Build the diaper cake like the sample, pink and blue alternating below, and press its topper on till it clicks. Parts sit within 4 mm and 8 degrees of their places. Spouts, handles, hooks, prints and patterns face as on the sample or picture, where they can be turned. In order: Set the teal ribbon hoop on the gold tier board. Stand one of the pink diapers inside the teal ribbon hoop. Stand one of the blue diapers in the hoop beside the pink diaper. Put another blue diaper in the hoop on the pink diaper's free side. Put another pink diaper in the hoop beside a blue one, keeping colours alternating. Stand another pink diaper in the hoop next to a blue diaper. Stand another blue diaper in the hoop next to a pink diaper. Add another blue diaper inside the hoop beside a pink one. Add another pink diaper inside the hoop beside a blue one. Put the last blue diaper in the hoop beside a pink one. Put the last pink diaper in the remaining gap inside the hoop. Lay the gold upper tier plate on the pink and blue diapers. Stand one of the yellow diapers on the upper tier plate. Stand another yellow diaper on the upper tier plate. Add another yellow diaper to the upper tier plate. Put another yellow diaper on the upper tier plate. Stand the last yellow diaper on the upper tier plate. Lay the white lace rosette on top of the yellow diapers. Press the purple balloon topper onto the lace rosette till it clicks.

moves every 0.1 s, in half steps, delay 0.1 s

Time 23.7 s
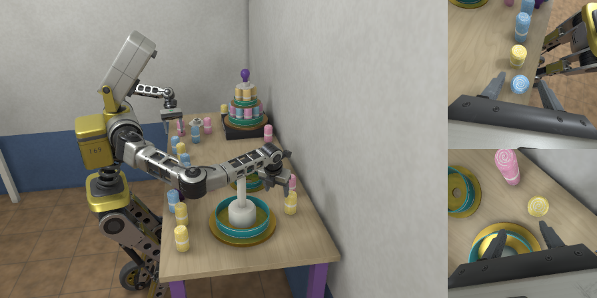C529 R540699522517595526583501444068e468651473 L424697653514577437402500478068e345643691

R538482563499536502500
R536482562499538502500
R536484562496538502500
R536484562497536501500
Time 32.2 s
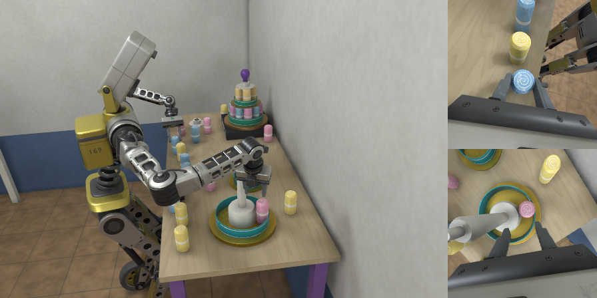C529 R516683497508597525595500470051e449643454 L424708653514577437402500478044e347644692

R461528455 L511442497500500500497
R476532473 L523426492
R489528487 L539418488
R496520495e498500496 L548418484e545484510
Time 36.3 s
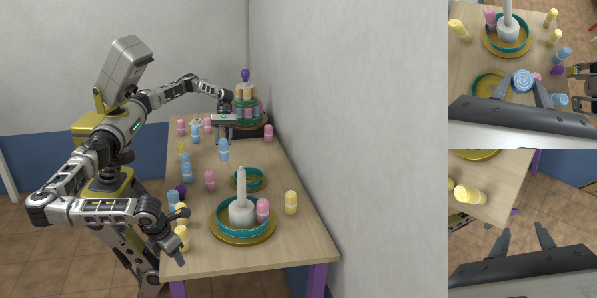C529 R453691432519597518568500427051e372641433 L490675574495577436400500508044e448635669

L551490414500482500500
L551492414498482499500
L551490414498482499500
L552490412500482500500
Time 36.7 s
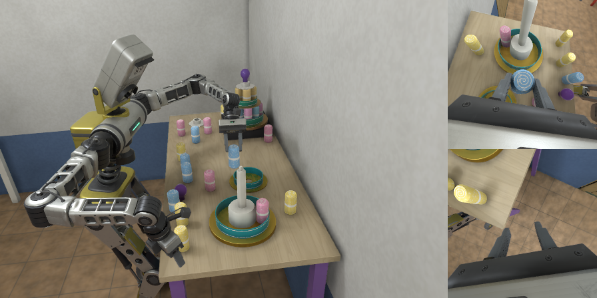C529 R453691432519597518568500427051e372641433 L501673554503577436400499495044e460632653

L552490412501482498500e530476411
L553492415501482498500
L553490415498480499500
L553494415498482499500
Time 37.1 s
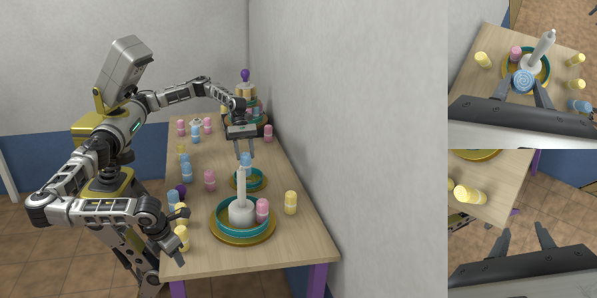C529 R453691432519597518568500427051e372641433 L512671535511577437402499482044e467628633

L549498422501484498500
L540504433501486498500
L527514456500488500500
L517522478498492499500
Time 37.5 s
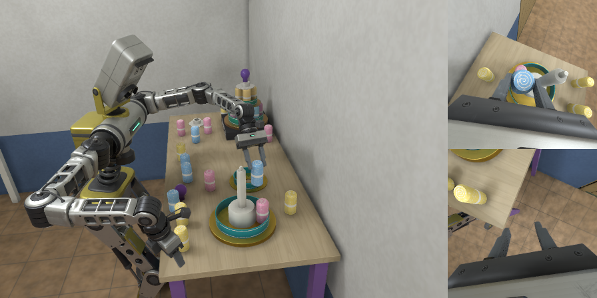C529 R453691432519597518568500427051e372641433 L521671518518577439404500471044e469629612

L508522493
L503520499
hold
hold
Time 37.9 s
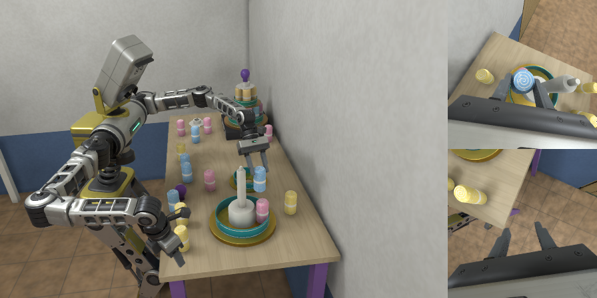C529 R453691432519597518568500427051e372641433 L523675517520576439405500468044e469631608

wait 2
L500500500
L500506500
L500514500
L500524500
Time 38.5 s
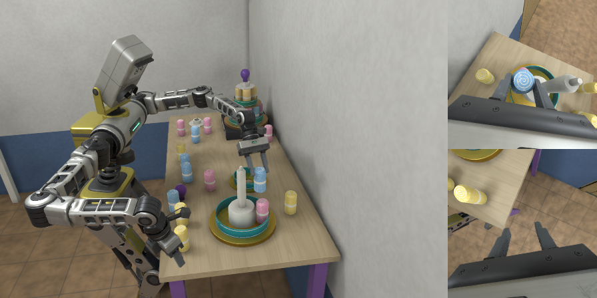C529 R453691432519597518568500427051e372641433 L523676517520576439405500468044e469632608

L500528500
L500536500
L500546500
L500554500
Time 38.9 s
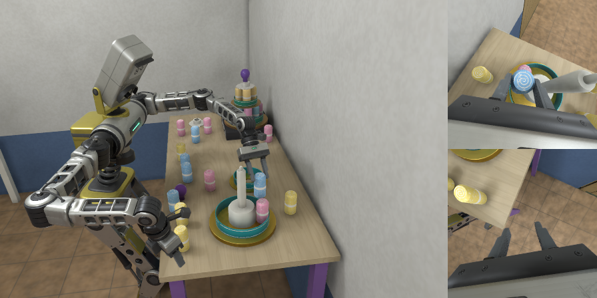C529 R453691432519597518568500427051e372641433 L523683517520576439405500468044e469635608

L500554500
L500554500
L500552500
L500544500
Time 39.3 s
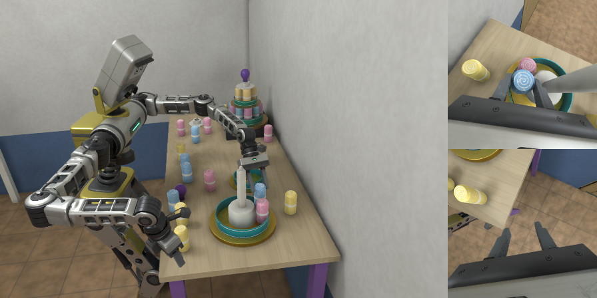C529 R453691432519597518568500427051e372641433 L523695517520576439405500469044e469641608

L500532500
L500522500
L500518500
L500510500
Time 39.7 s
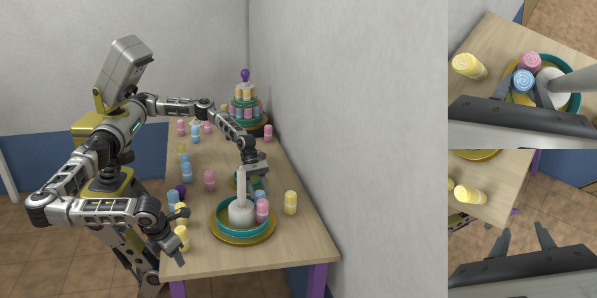C529 R453691432519597518568500427051e372641433 L523702517520576439405500468044e469646607

L500504500
hold
hold
R498500515501494498517 L500502500502500501507
R496500532502488497500 L500498500
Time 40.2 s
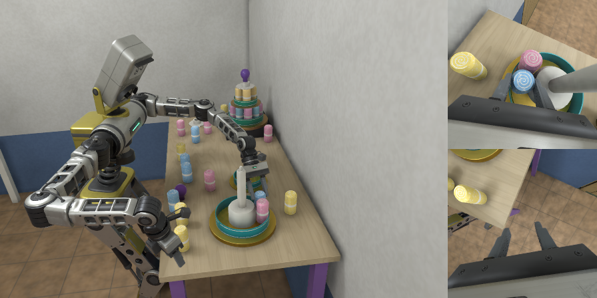C529 R453691433519597518568500427051e372641433 L523703517520576439405500468045e469647607

R494500552505482496500 L500482500
R491498568507474495500 L499464502
R489498581507470495500 L497452505
R486498589508466493500 L495450513500500500517
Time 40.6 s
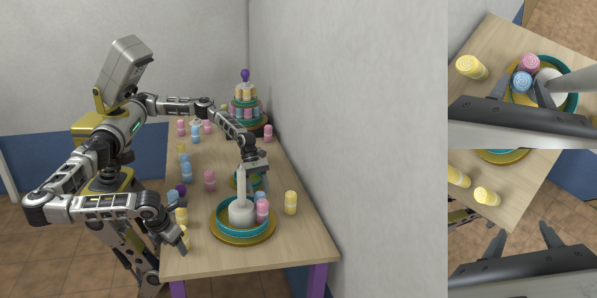C529 R452691445519595525579500439068e370640433 L523698517520577439405500468051e469644607

R485498591510466494500 L490458538
R487498592512466495500 L481470565502500501500
R486498593512466495500 L473482588e495462594
R485498591511466497500 L469492600503500502500e486466602
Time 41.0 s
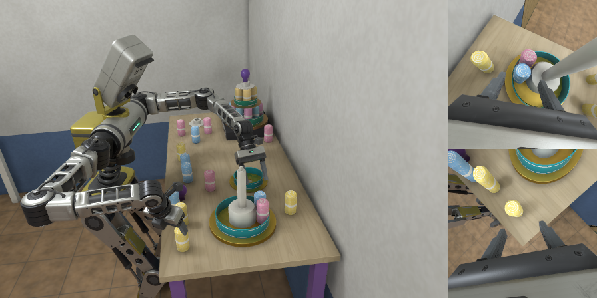C529 R449691465515592536592500462068e369640433 L520690527520577440405500468068e470637618

R485498591511466497500 L467496603
R485498591511464497500 L469500604
R484498590510466499500 L469502604503500502500
R483498591512466500500 L469502604
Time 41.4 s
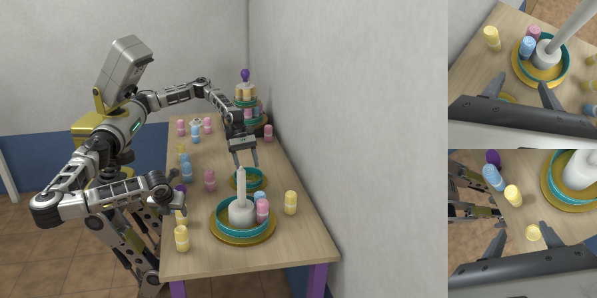C529 R445690486506589546599500488068e374641432 L513689550520578441405500468068e465632640

R484498590513466501500 L469502604503502502500
R484498590512466500500e561514502 L468502606503502502500
R484498590511466501500e570510505 L469502604503500502500
R482498589512466502500e577514514 L469502604504500500500
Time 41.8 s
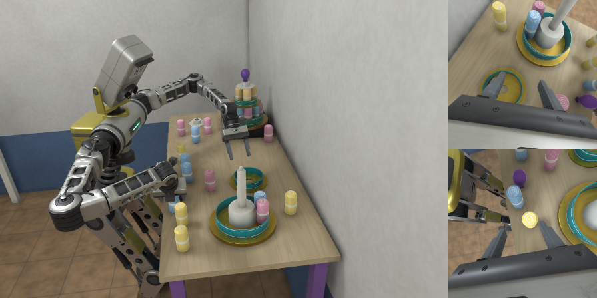C529 R442690506493584553599500514068e386645432 L506689573519580443405500468068e455632660

R483500587511466504500 L469502604
R481502586510466503500 L469502604503500502500
R483506578510470503500 L467504603
R485512567510474503500 L468500601503502502500
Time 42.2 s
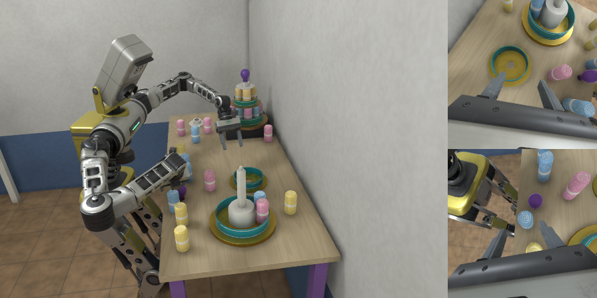C529 R438690525476580556592500539068e405649436 L498689596519581445405500468068e440635676

R490520545506480501500 L471500596
R496526523503488502500 L475500585502500501500
R498524508 L478502568
R499520502 L483502555503500502500
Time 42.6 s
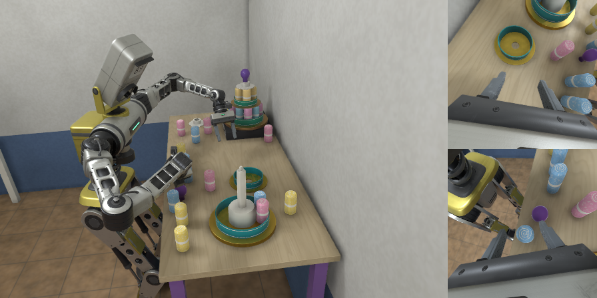C529 R436695534467577555586500551068e415654442 L492689617519582445405500468068e424639686

R501512498 L489500540
L493500524
L499500511
hold
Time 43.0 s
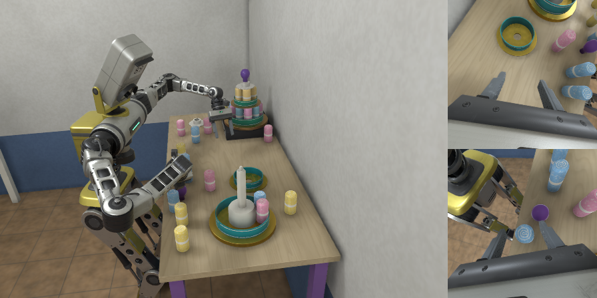C529 R436697533467577555586500551068e415655442 L490689624518583447405500468068e417640688

L500500500
hold
R500502500 L499500502
R500510500 L497500514
R500522500 L491500532500498500500
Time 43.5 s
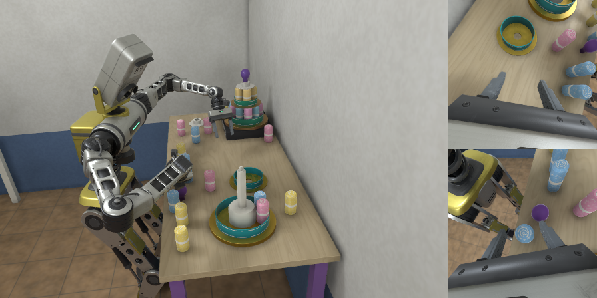C529 R436697533467577555586500550068e415655442 L490689625518583447405500468068e417640688

R500532500 L483500555502496501500
R499536497e499506502 L477500572502494501500
R498532499 L474500586502494501500
R500524500 L472500594503494499500e441518506
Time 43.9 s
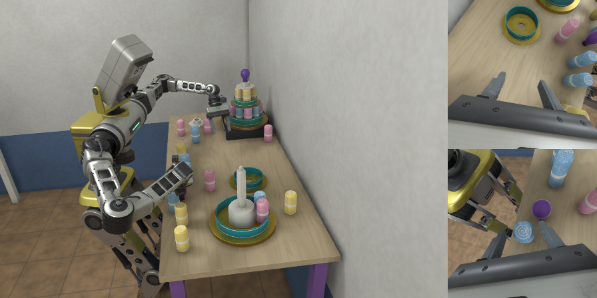C529 R436704533467577555586500551068e415657442 L486689638519583448406500465068e409642690

R500518500 L471502596502494501500e443522502
R500514500500498500473 L471502596502494501500
R500508500 L471500596503494502500
R500500500 L468502597503492502500
